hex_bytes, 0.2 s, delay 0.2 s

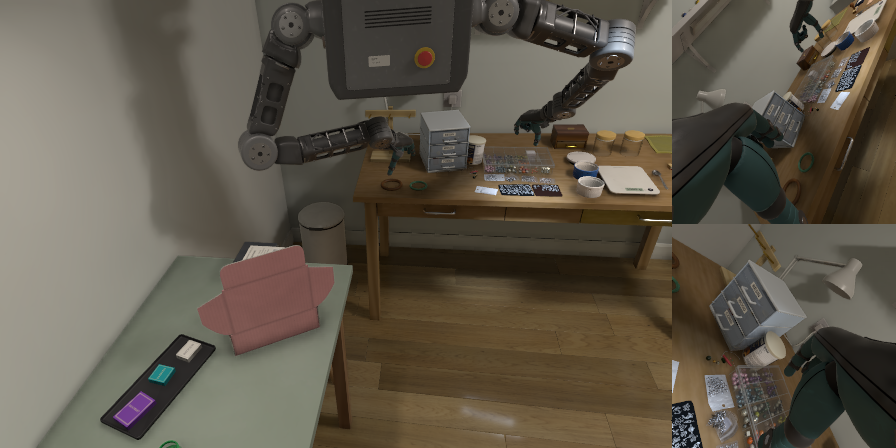R 658 749 1629, 9 95 30, -55 -20 81, 48, tips 15 4 125, 15 90 125, 6 44 74, -10 40 66. L 166 705 1404, 0 94 33, -70 24 -68, 96, tips 15 12 123, 21 -106 124, 4 -106 125, -13 -107 122. Base. Camera 925, -4 55 83, 100 7 0

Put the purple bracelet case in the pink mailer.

80080080080080080080D8008008008008008008008008008008008008008008008008008000008008008008008008008008008008008008008008006A1
